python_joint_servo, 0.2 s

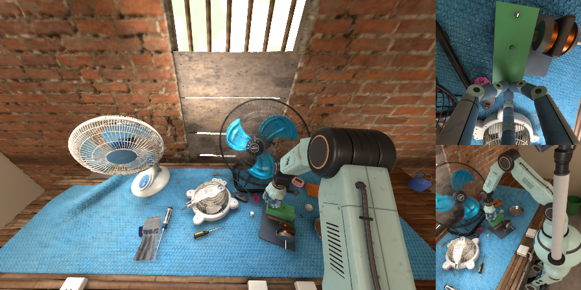R joints 8 40 102 1 33 -146, 491 -68 859, -1 0 -100, -74 68 0, 0, tips 0 -9 145, 6 6 145, -6 4 144. Torso joints 302. Base. Camera 57 211 1569, 80 1 -60, 1 -100 0
arm.servo_j([0.132, 0.705, 1.772, 0.024, 0.568, -2.548])
arm.gripper.move(0.000)
arm.move_thumb(0.000, -0.009, 0.145)
arm.move_index(0.006, 0.006, 0.145)
arm.move_middle(-0.006, 0.004, 0.144)
torso.move(0.302)
base.move(0.000, 0.000, 0.000)

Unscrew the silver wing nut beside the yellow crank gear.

arm.servo_j([0.134, 0.706, 1.766, 0.025, 0.572, -2.545])
arm.gripper.move(0.003)
arm.move_thumb(0.000, -0.011, 0.145)
arm.move_index(0.008, 0.007, 0.145)
arm.move_middle(-0.008, 0.004, 0.144)
